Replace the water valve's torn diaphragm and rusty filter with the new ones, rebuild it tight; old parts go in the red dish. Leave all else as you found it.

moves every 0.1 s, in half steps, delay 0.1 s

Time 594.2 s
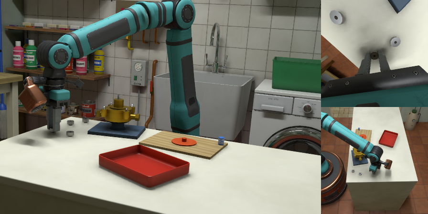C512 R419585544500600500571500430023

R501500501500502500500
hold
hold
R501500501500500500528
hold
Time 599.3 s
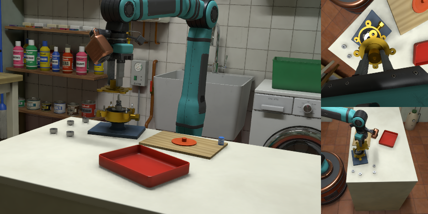C512 R465547550500600500570500428032

R456502379
R462514396
R472548423
R479584447
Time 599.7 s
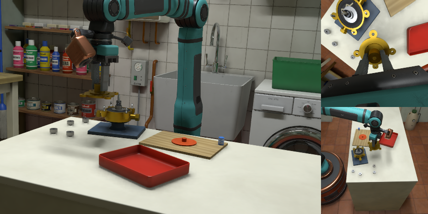C512 R456548527500600500570500428032

R487620468
R493632482
R498624493
R500602500
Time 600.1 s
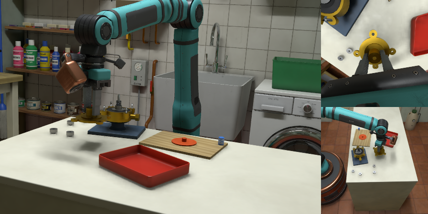C512 R453563519500600500570500428032

R501570504
R501544504
hold
R501504501
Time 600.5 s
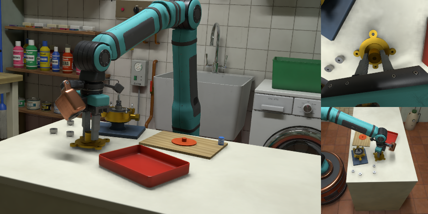C512 R453582519500600500570500428032

hold
hold
R501496501
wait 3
R500498503500500500512
hold
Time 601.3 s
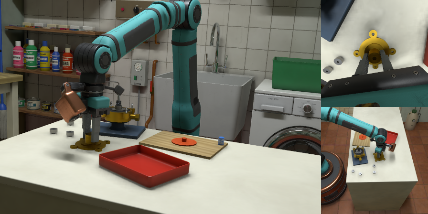C512 R453583519500600500570500428032

hold
hold
R500492500
R500480500
R501456501
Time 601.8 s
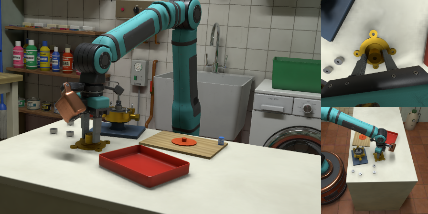C512 R453583519500600500570500428044

R501424504
R504396513
R507374524
R518374545
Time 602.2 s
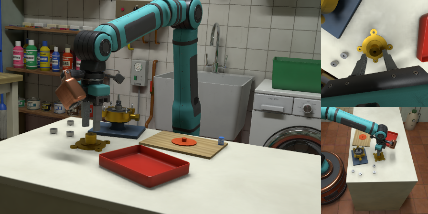C512 R453572519500600500570500428044

R529394576
R541424604
R548460625
R552482630
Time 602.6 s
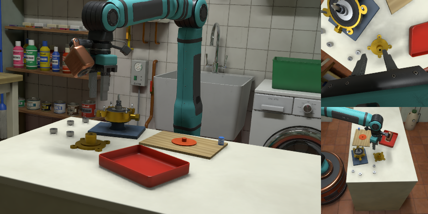C512 R457553531500600500570500428044

R549496624
R541498607
R531500580
R520500554
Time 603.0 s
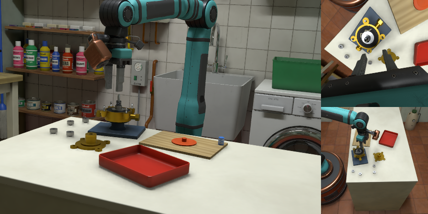C512 R466551552500600499570500428044

R510498527
hold
hold
R501498501
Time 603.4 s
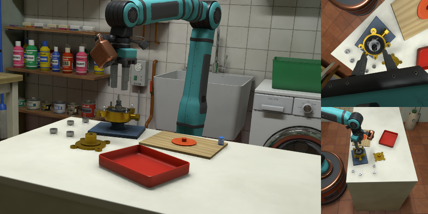C512 R468551559500600500570500428044

hold
R501504501500500500478
R501520501
R501536501
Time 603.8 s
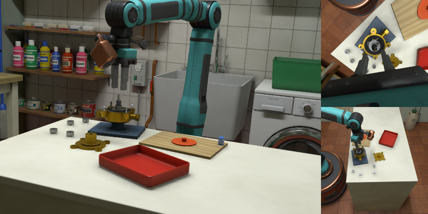C512 R468551559500600500570500428025

R501544501
R501538501
R501524501
hold
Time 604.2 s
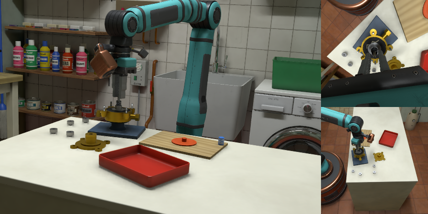C512 R468559559500600500570500428022

hold
hold
R501498501500500500478
hold
hold
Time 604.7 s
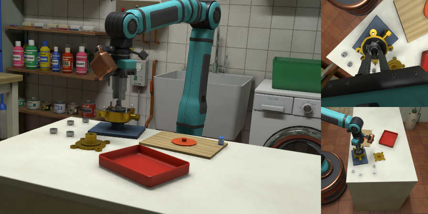C512 R468559559500600500570500428021

hold
R500494503
R500482503
R496466501
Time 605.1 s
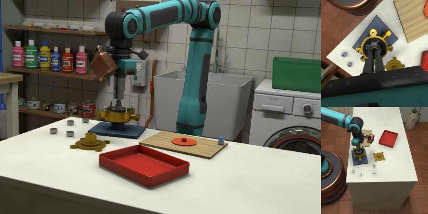C512 R468559559500600500570500428006

R484452499
R460452498
R426466495
R397482491
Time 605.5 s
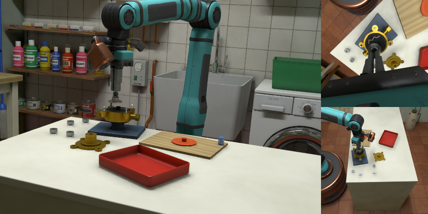C512 R464552559500600500570500428006

R378494490
R380506492
R399528495
R424558496
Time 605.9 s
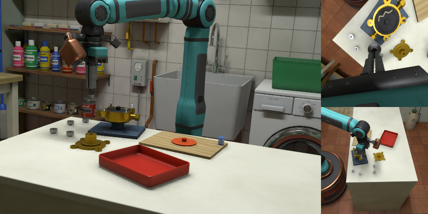C512 R444551557501600500570499428006

R452592498
R472610498
R489604500
R496584501
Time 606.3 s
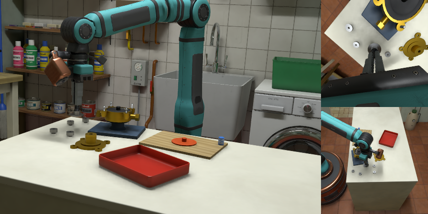C512 R435568556500600500570500428006

R500556503
R501532501
hold
hold
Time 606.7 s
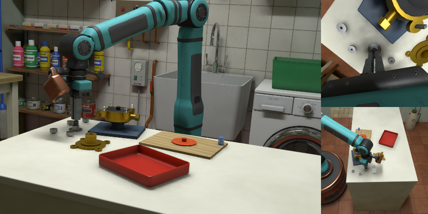C512 R434578556500600500570500428006

hold
R501500501500500500520
hold
hold
hold
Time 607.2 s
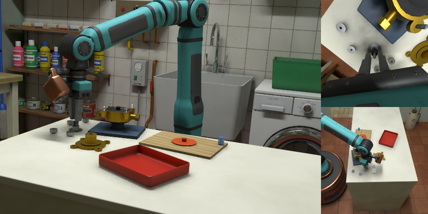C512 R434578556500600500570500428026

R501492501
R501478501
R503454500
R507424501
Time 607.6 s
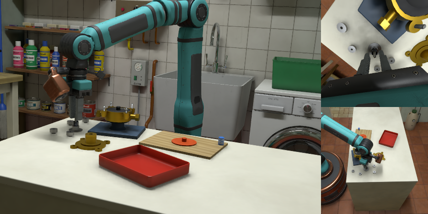C512 R434576556500600500570500428026

R520408503
R545414505
R574438507
R606466508
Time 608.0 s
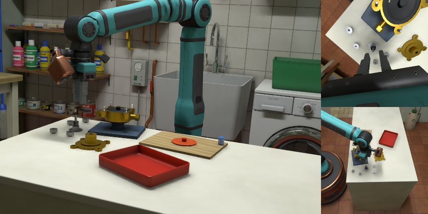C512 R437563557500600500570500428026

R623486511
R629496511
R612502511
R582508507
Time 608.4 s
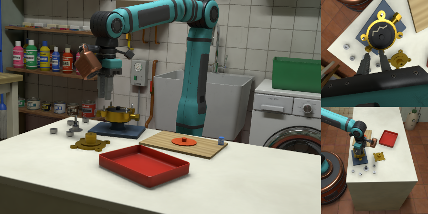C512 R460559558499600500570500428026

R551512505
hold
hold
hold
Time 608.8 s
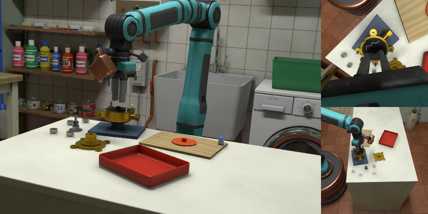C512 R468561559500600500570500428026

R501510501
R501522501
R501532501
R501530501
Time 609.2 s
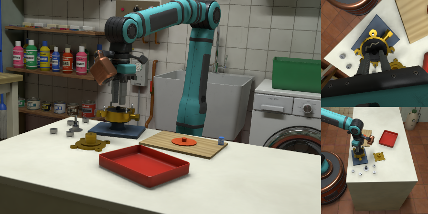C512 R468564559500600500570500428026

R501520501
hold
hold
hold
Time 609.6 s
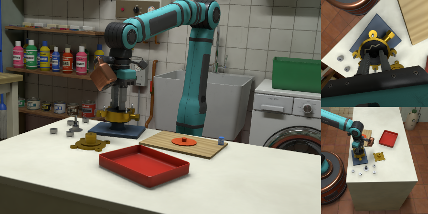C512 R468567559500600500570500428026

R501498501500500500482
hold
hold
hold
R500490503
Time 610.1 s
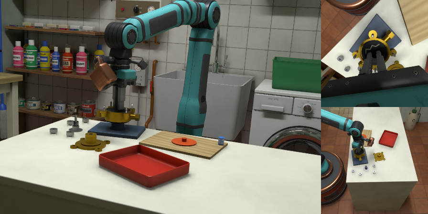C512 R468567559500600500570500428012

R500474503
R504458493
R509446476
R517452445
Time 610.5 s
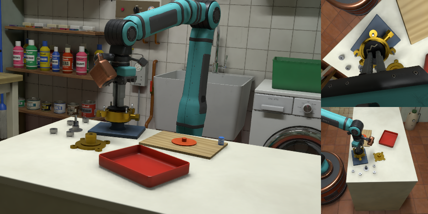C512 R468564559500600500570500428010

R525468408
R535486375
R542496359
R543498355
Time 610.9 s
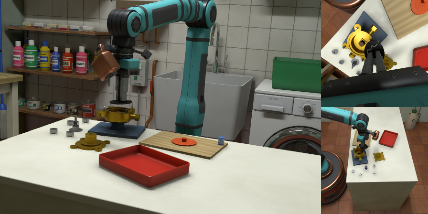C512 R472558545500600500570500428009

R543500355
R543504355
R544510354
R543520355
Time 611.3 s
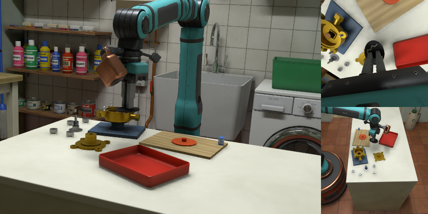C512 R479558519500600501570501428009

R541532356
R537550366
R533572379
R527588406
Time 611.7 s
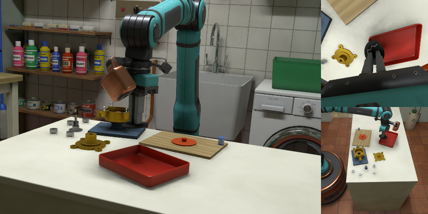C512 R487563493500600501570501428009

R517596439
R508582472
R501560493
R500534500
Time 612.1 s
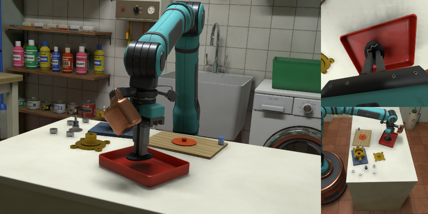C512 R491578480500600501570501428009

hold
hold
hold
R500500503500500500519
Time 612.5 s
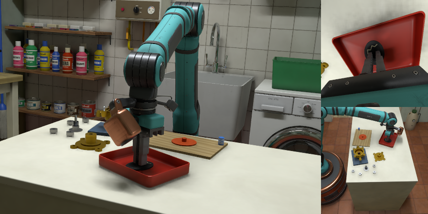C512 R491584479500600500570500428009

hold
hold
hold
R500486503
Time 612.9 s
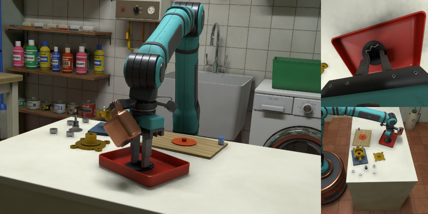C512 R491584479500600500570500428028

R499472501
R496446510
R493418524
R485402553
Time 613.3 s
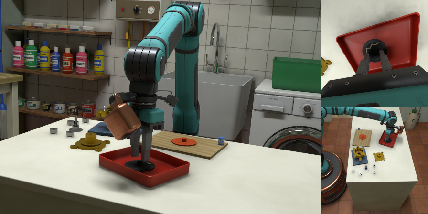C512 R490579480500600500570500428028

R476402585
R466420615
R464442632
R463462642
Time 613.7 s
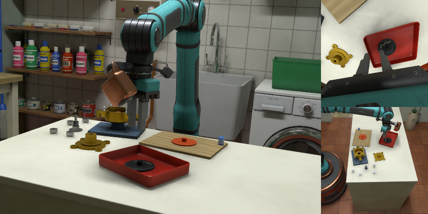C512 R486563495500600500570500428028

R460478645
R458488646
R458494646
R461496646
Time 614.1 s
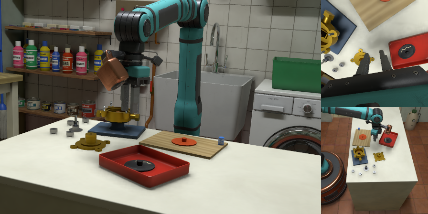C512 R479560520500600500570500428028

R460498648
R461498643
R463500634
R471504608
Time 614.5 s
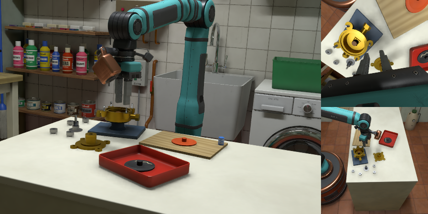C512 R472559546500600500570499428028

R479510577
R488512544
R495508520
hold
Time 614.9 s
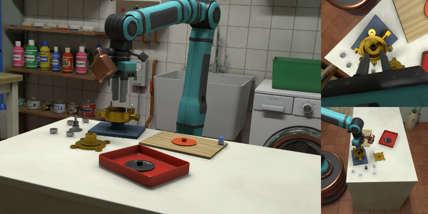C512 R468561559500600500570500428028

hold
hold
R501508501
R500522503
R500540503
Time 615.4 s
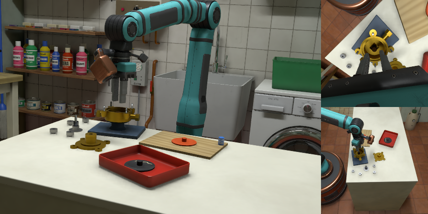C512 R468562559500600500570500428028

R501550501
R501546501
R501534501
R501518501
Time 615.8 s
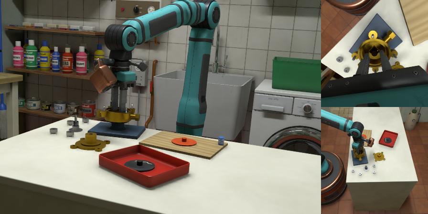C512 R468570559500600500570500428028

hold
R501500501
hold
hold
R501498501499500501485
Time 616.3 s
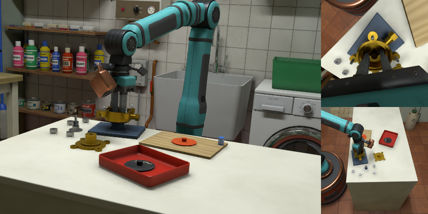C512 R468573559500600500570500428028

hold
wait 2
R501492501
R501482501
R501464501
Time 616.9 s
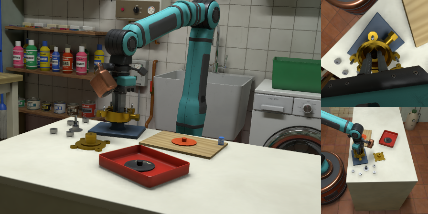C512 R468573559500600500570500428016

R501442501
R503422494
R508422480
R518434450
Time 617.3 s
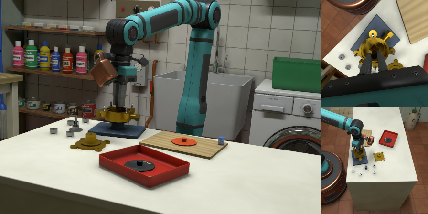C512 R469563558499600500570500428016

R533460415
R545482382
R552496364
R555498358
